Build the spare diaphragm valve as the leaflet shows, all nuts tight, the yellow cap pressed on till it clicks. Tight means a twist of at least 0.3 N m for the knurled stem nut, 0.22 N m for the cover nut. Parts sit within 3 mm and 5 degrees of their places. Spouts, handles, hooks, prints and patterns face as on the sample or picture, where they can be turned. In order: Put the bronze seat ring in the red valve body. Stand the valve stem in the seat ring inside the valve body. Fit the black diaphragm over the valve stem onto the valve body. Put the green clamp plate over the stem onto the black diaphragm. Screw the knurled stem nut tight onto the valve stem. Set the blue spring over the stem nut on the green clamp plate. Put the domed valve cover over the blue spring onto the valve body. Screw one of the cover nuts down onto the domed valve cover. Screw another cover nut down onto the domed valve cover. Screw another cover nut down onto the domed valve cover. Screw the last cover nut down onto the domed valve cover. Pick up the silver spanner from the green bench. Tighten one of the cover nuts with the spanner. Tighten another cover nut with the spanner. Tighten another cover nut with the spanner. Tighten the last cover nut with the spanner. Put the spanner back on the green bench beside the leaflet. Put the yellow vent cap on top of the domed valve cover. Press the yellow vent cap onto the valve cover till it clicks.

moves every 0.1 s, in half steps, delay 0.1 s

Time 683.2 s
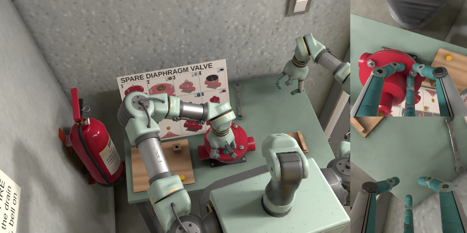C555 R588800485489599502455494589047t500469647i527516646m473516647e630742422 L512796411499600500440499420024t500518646i516491647m478494647e451705397

L458498537m508496499
L458498526m505495500
L472498496t500495499m502496501
L482498464t500495499m499498501
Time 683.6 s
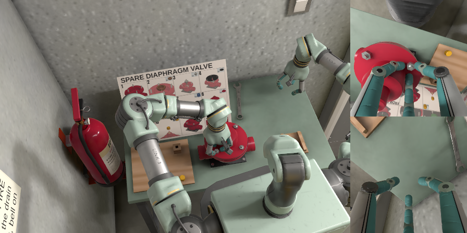C555 R588800485489599502455493589047t500469647i527516646m473516647e630742422 L507795416500600500440499420022t500522647i519494647m486492646e447706395

L486498444t500498500i496497500m498500501
L497498450t500500499i497501499m498500500
L516500474t500501500i497505498
L538500502i496506498m499500500
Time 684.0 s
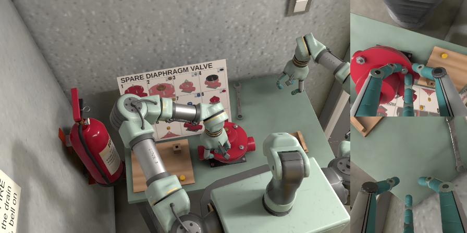C555 R588800485489599501455494589047t500469647i527516646m473516647e630742422 L505795410500600500440500420022t500517647i517485648m485491646e444705394

L553498518i499503499
L542498524i501501500
L511498526m507496500
L477500528m508498499
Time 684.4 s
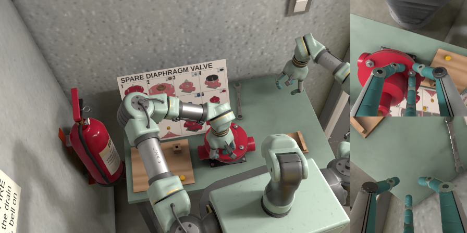C555 R588800485489599502455494589047t500469647i527516646m473516647e630742422 L511795411499600500440500420023t500518647i515491646m477494648e451705397

L458498534m508493499
L457498524
L469500499m502495500
L482498467t500495498i498498500m498499500
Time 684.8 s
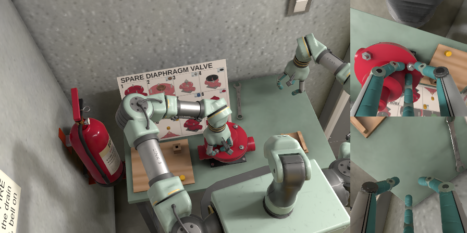C555 R589800484489599502455493589047t500469647i527516646m473516647e630742422 L507795415499600500440499420022t500522648i518493646m486491646e448706395

L487498446t500498499i496498500m497501500
L498498449t500500499
L516498474t500501500i497505499
L537498501t500501501i497506499
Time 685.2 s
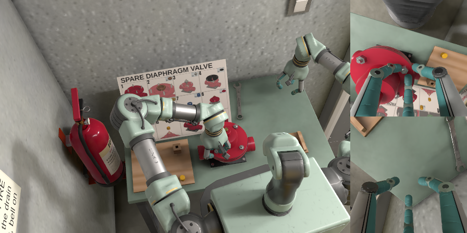C555 R588800485489599501455494589047t500469647i527516646m473516647e630742422 L505795410500600500440500420023t500517646i517485647m484490646e444704394

L552498517i499503500
L540498522i501502500m503498500
L511498526m508495500
L475498529m509498499
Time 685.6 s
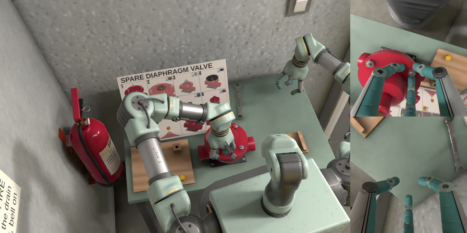C555 R588800485489599502455494589047t500469647i527516646m473516647e630742422 L511795411499600500440500420024t500518647i515491647m477493647e451705397

L458498537i501500500m507496500
L458498526m504494500
L470500498t500495498m502496500
L482498464t500495498m499499500
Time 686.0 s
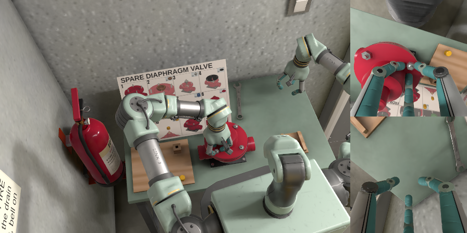C555 R588800484489599502455493589047t500469647i527516646m473516647e630742422 L507795415500600500440499420023t500522648i519494647m486492646e448705395

L486498444t500499499i495498499m498500500
L497498450i496501499
L516500476i496505498
L538498502i497505498m499500500
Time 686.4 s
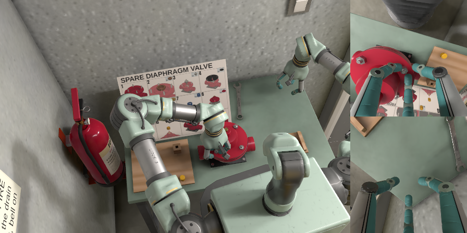C555 R588800485489599501455494589047t500469647i527516646m473516647e630742422 L505795410500600500440500420022t500518646i517486647m485490646e444704394

L553498518i500502499
L542498521i501501501m503498500
L511498526m508495500
L474500528i501500501m508498499
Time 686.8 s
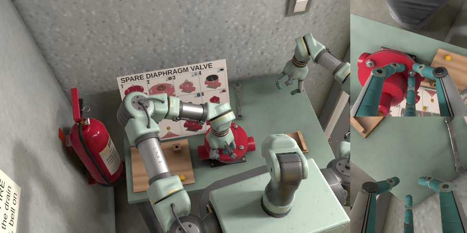C555 R588800485489599502455494589047t500469647i527516646m473516647e630742422 L511795411499600500440500420023t500518646i515491646m477493648e451705397

L457498536m509493499
L458498526t500499500m504494499
L472498496t500495499m501497500
L487498471m498500500
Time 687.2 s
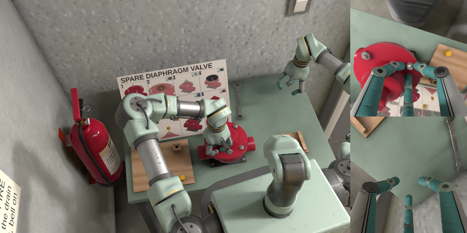C555 R588800484489599502455493589047t500469647i527516646m473516647e630742422 L507795415500600499440499420022t500521647i519493647m487490646e448705395

L497498462t500499500i495498499m497501501
L501500466i496501498
hold
L499498487i498505498
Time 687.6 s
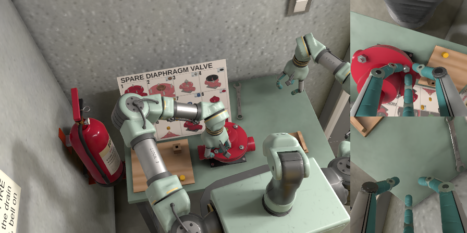C555 R588800485489599501455494589047t500469647i527516646m473516647e630742422 L506795412500600500440500420022t500518647i516486647m484491647e446704394

Li498505499
Li498504499
hold
L506498497i499502500
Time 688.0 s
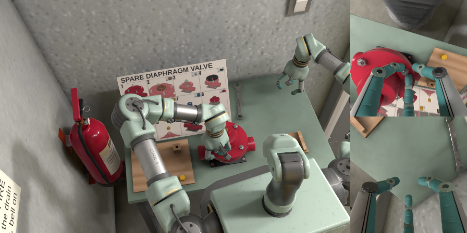C555 R588800485489599502455493589047t500469647i527516646m473516647e630742422 L506796410500600500440500420020t500518647i515491646m483490647e446704394

L514498495m501500499
L528498498i500501500
L544498505i501498501m503500499e534516518
L538498514m506499499e532516516
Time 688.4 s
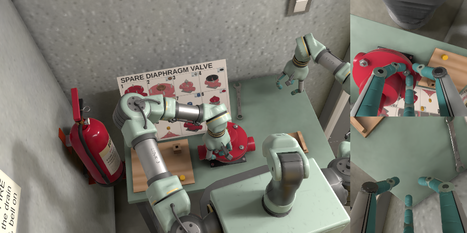C555 R588800485489599502455494589047t500469647i527516646m473516647e630742422 L508796410499600500440500420021t500518647i514493646m480492647e448705395

L508498520m508499498
L474498528i501499500m509499498
L458498537
L458498526m505495500
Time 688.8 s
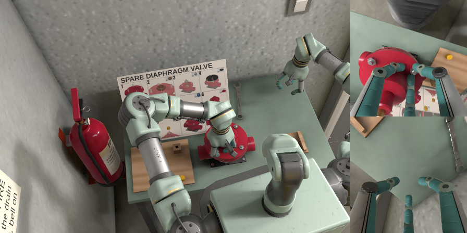C555 R588800485489599502455493589047t500469647i527516646m473516647e630742422 L510795413500600499440499420020t500519647i515491647m484495646e450706396

L472500496m500497501
L488500470t500497499i496498500m498499501
L498498460i495498499m497500500
L502498465i496501499m497500501
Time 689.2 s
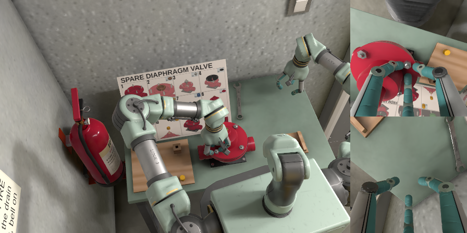C555 R588800485489599501455494589047t500469647i527516646m473516647e630742422 L506796414500600500439500420021t500518647i518489647m487491646e446706394

Li498504499
Li498505499
Li498504499
Li499503499m501501499
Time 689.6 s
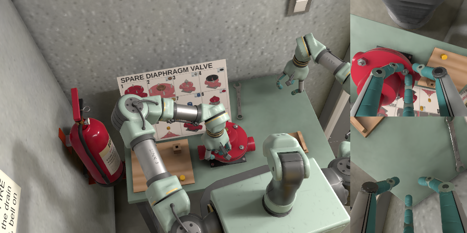C555 R588800485489599502455493589047t500469647i527516646m473516647e630742422 L506795410500600500440500420022t500518647i516489647m483490647e445705394

hold
R490498498t500505500i496497500m504497500 L500488497t500507500i505498500m495497499
R475500499 L500472497i506497500m494496499
R449504502m504497500 L493444496i506496500m495497500
